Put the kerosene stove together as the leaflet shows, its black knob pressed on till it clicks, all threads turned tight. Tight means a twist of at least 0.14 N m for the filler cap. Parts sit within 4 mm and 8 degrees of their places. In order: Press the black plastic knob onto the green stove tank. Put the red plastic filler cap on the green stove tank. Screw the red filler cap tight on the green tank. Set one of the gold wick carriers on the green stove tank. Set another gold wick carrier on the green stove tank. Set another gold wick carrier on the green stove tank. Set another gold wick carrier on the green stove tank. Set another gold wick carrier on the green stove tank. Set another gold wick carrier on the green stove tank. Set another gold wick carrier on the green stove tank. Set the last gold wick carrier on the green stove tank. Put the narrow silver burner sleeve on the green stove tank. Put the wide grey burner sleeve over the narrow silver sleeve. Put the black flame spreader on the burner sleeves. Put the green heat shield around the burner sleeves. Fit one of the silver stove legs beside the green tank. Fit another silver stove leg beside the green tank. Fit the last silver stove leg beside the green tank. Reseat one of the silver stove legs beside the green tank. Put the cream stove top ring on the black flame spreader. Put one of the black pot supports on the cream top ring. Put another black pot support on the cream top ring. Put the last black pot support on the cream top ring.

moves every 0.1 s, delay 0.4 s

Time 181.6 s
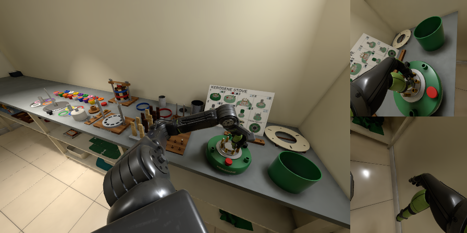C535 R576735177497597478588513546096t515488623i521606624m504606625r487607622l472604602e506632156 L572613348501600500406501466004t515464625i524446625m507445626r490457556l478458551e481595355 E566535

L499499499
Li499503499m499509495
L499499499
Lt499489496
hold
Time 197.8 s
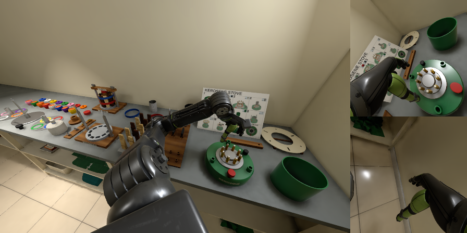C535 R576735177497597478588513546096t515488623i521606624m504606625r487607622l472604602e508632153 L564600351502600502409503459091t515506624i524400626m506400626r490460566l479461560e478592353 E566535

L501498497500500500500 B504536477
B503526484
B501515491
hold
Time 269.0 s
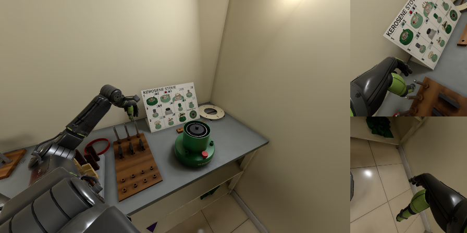C535 R593734227510597480550513586096t515488623i521606624m504606625r487607622l472604602e546632172 L438604396500600501487501401031t514476624i523430625m506430626r490460566l479461559e398587313 E534535

L501516500
L501515500
L501509499
L501502499
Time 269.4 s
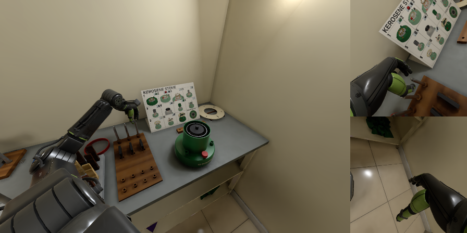C535 R593734227510597480550513586096t515488623i521606624m504606625r487607622l472604602e545632172 L438610396500600501487501401031t514476624i523430625m506430626r490460566l479461559e398590312 E534535

hold
hold
Lt501495500i500505500m500505500
hold
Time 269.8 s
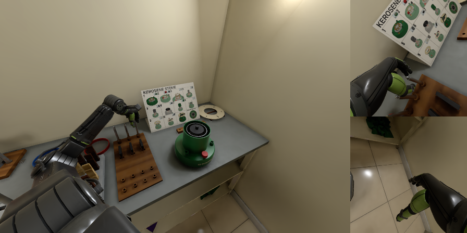C535 R593734227510597480550513586096t515488623i521606624m504606625r487607622l472604602e545632172 L438615396500600501487501401031t514476624i523430625m506430626r490460566l479461559e399594310 E534535

Lt500495500i500505500m500506500
Lt500496500i500505500m500506500
Lt500497500i500505500m500506500
Lt500497500i500506500m500506500
Lt500496500i500506500m500506500
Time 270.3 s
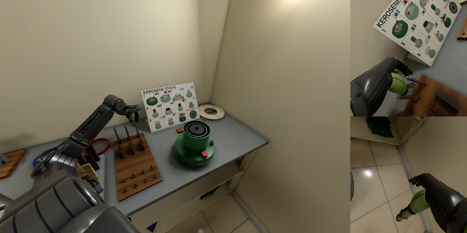C535 R593734227510597480550513586096t515488623i521606624m504606625r487607622l472604602e545632172 L438615396500600501487501401024t515472624i523434626m506434626r490460566l479461559e399594310 E534535

Lt500496500i500506500m500506500
Lt500496500i500506499m500506499
Lt499500500i500505500m500503500
Lt500495498i500502499m500502498r500500499
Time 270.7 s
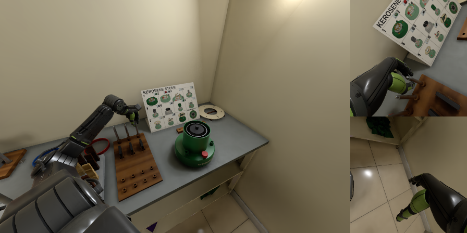C535 R593734227510597480550513586096t515488623i521606624m504606625r487607622l472604602e545632172 L438615396500600501487501401013t515468624i523440626m506441626r490460566l479461559e399594310 E534535

Lt501490497i499503499m500503498r500500497l500500498
Lt502487496i499503498m500504497l501500497
Lr500500497
Li499506498m500506498r500500497l501499497
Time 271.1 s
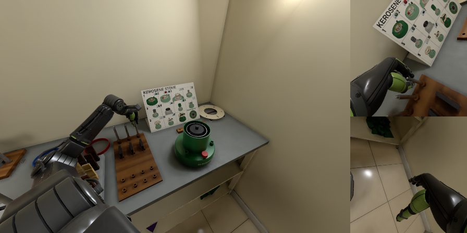C535 R593734227510597480550513586096t515488623i521606624m504606625r487607622l472604602e545632172 L438615396500600501487501401006t515467625i524446626m506446626r490460566l479461559e399594310 E534535

Lr500500497
Lr500500497l500500498
L501497500t500489497r500500497l500500498
L501488500
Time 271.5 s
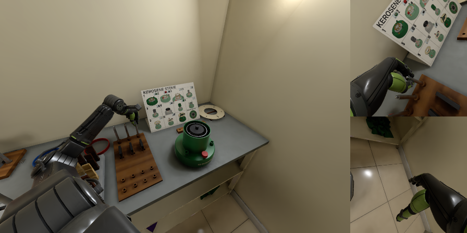C535 R593734227510597480550513586096t515488623i521606624m504606625r487607622l472604602e545632172 L438615396500600501487501401004t516464624i524445626m506446625r490460563l479461557e399594310 E534535

L502477499i498506497m499505497r500499498l500499498
L506473499499501500500
L511475499499504500500
L522481498500509500500r499499499l500499499
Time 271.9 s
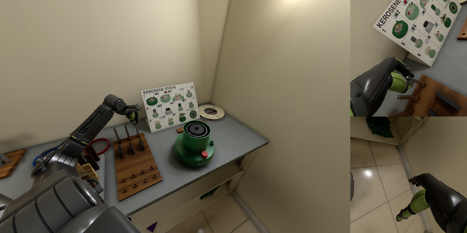C535 R593734227510597480550513586096t515488623i521606624m504606625r487607622l472604602e546632172 L438614396500600501487501401003t516464624i525446626m507447626r491460559l479460554e399594310 E534535

L534487498500514500500
L547488498500519500500
L556486497500522500500t501489497r500499499l500500499
L563485496500525500500e534506528
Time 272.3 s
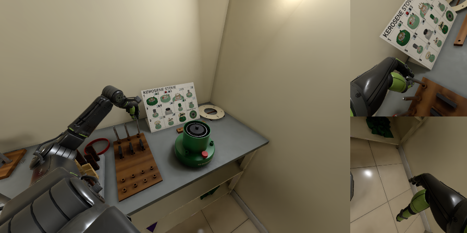C535 R593734227510597480550513586096t515488623i521606624m504606625r487607622l472604602e546632172 L441604396500600500483500401003t515464624i524446625m506447625r491459558l479459552e398588314 E534535

L567485496500526499500e545512531
L567484496500527499500
L565484496500526500500
L561484495500524500500
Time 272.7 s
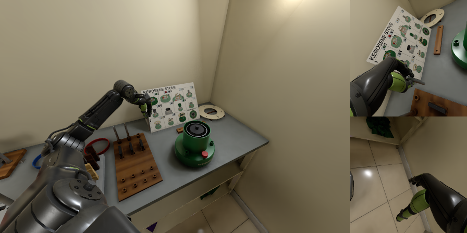C535 R593734227510597480550513586096t515488623i521606624m504606625r487607622l472604602e546632172 L458600395499600500459500409003t515464624i524446625m506447625r490459557l478458551e403583321 E534535

L557485495500523500500
L547488496500519499500
L539490496500516499500
L531493496500513500500
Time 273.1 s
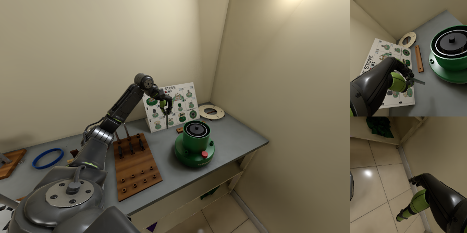C535 R593735227510597480550513586096t515488623i521606624m504606625r487607622l472604602e545632172 L487594393499600499427499431003t515464624i524445625m506447625r490458556l478458551e424586334 E534535

L525496497501510500500
L517501498501507499500
L510506498500504499500
L504511498
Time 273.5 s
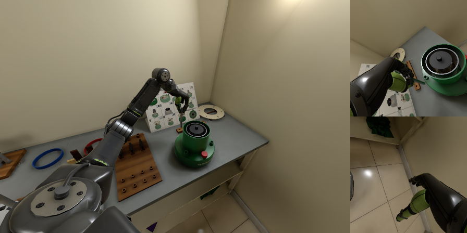C535 R593735227510597479550513586096t515488623i521606624m504606625r487607622l472604602e545632172 L510589391499600499409498459003t515464624i524445625m506447625r490458556l478458551e442583341 E534535

L501513499
L499509499
L500503499
L500500499
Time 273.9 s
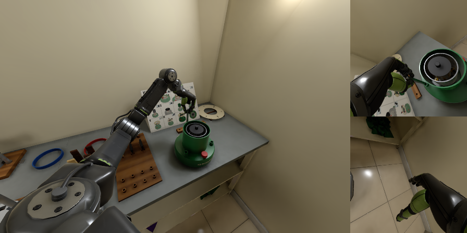C535 R592735227510597480550513586096t515488623i521606624m504606625r487607622l472604602e545632172 L516591391499600499406499467003t515464624i524445625m506447625r490458556l478458551e449582342 E534535

hold
hold
hold
hold
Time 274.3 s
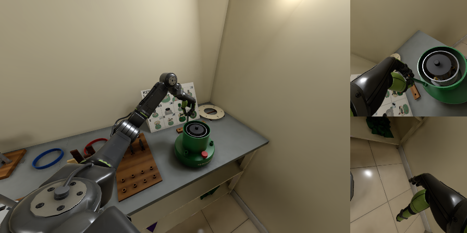C535 R593735227510597480550513586096t515488623i521606624m504606625r487607622l472604602e545632172 L517595391499600499406499467003t515464624i524445625m506447625r490458556l478458551e448584341 E534535

hold
L499498498
hold
L499498498
hold
Lt502489496i498508497m500504498r500499500
hold
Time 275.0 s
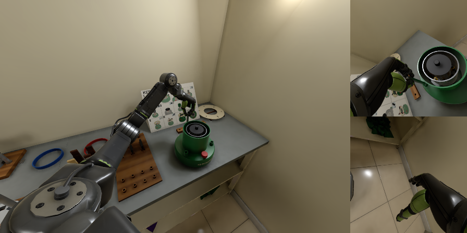C535 R593735227510597480550513586096t515488623i521606624m504606625r487607622l472604602e545632172 L517595391499600499406499467003t515464624i524445625m506447625r490458556l478458551e448584341 E534535

hold
hold
hold
L502500500503500500500
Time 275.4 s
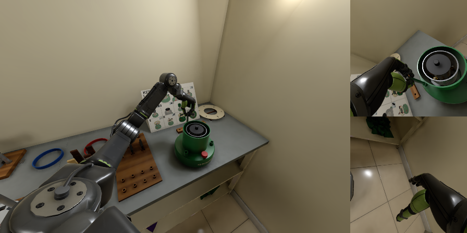C535 R593735227510597480550513586096t515488623i521606624m504606625r487607622l472604602e545632172 L516595391499600499406499467003t515464624i524445625m506447625r490458556l478458551e448585341 E534535

L504502501505500500500
L503507501
L502511500
L500514499
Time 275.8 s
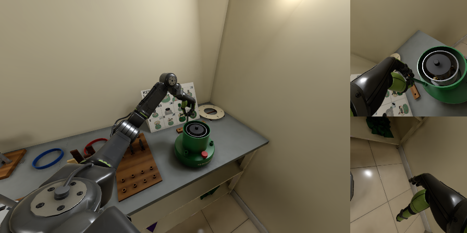C535 R593735227510597480550513586096t515488623i521606624m504606625r487607622l472604602e545632172 L516595391499600499406499467003t516464624i525446625m506447625r490457556l478458551e448585341 E534535

L500518499
L499515500t500489496m500502500
L499511500
Lm500499502
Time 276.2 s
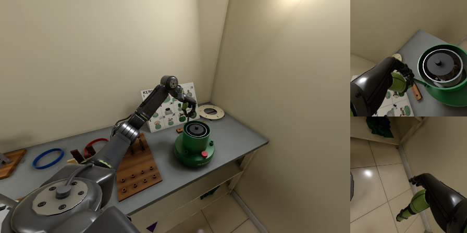C535 R593735227510597480550513586096t515488623i521606624m504606625r487607622l472604602e545632172 L518598392500600504406501467002t516463624i525446625m506448625r490457556l478458551e448586341 E534535

hold
hold
L500500499t500491497i498506498m500503498
L499492499500500500500
L499485499
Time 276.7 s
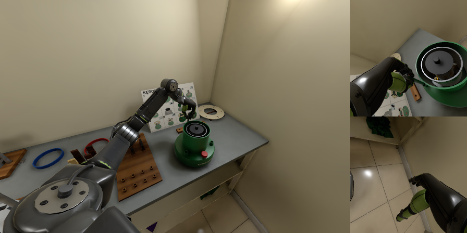C535 R593735228510597480550513586096t515488623i521606624m504606625r487607622l472604602e545632172 L518601392500600504406501467000t517462623i525446625m506450624r490457556l478458551e447588340 E534535

L499481499
L500486498
L500492498
hold
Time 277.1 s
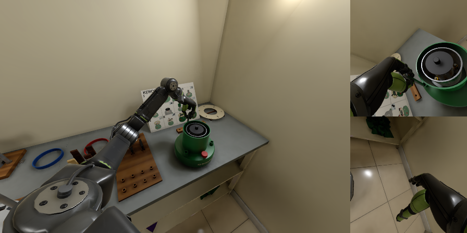C535 R593735227510597480550513586096t515488623i521606624m504606625r487607622l472604602e545632172 L518599392500600504406501467000t517462623i525445626m506450624r490457556l478458551e447588340 E534535

hold
hold
hold
hold
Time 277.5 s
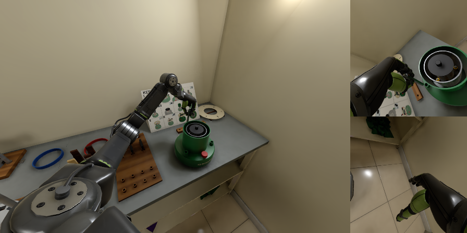C535 R593735227510597480550513586096t515488623i521606624m504606625r487607622l472604602e545632172 L518595392500600504406501467000t517462623i525445626m506450624r490457556l478458551e448585341 E534535

hold
L500502499499500499500
L501506499498500497500t499491497i497508497m500502499
L501508500498500497500
L501508500498500497500
L501508500498500497500
L501509500498500498500
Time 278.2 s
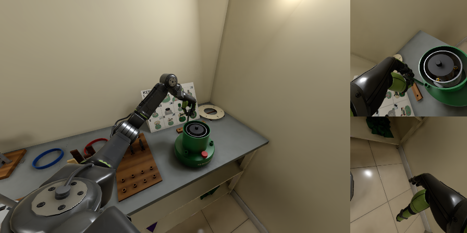C535 R593735227510597480550513586096t515488623i521606624m504606625r487607622l472604602e545632172 L518596392501600503406502467000t517462623i525445626m506450624r490457556l478458551e448585341 E534535

L501510499
L500511499
L499516498
L499519499499500501500m500500501
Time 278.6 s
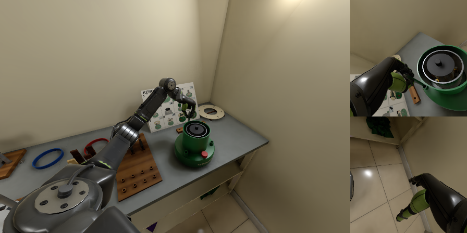C535 R593735227510597480550513586096t515488623i521606624m504606625r487607622l472604602e545632172 L518600392505600500406505467000t517462623i525444626m506450624r490457556l478458551e447588340 E534535

L499515500
L499510500m501497502
Li498508498m501500500
L499507499
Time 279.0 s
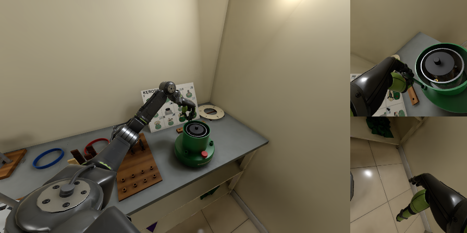C535 R593735228510597480550513586096t515488623i521606624m504606625r487607622l472604602e545632172 L519604393507600500406506467000t515462623i525444626m506452623r490457556l478458551e447590340 E534535

hold
hold
L499499499
L499491499500500501500
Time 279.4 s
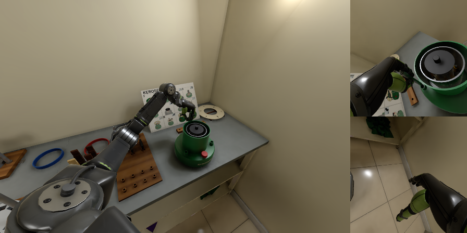C535 R593735228510597480550513586096t515488623i521606624m504606625r487607622l472604602e545632172 L519605393507600499406506467000t515461623i525444626m506452623r490457556l478458551e447591339 E534535

L500484499
L500481498501500499500
L500485497
L499492498
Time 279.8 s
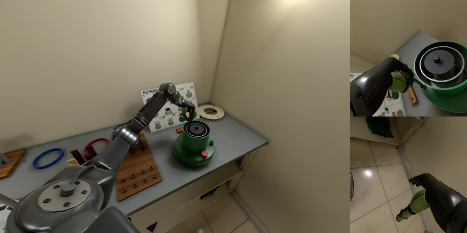C535 R593735227510597480550513586096t515488623i521606624m504606625r487607622l472604602e545632172 L518605392506600499406505467000t515461623i525443627m506452623r490457556l478458551e447591339 E534535

Lt501493498i497510496
L500498499
hold
hold
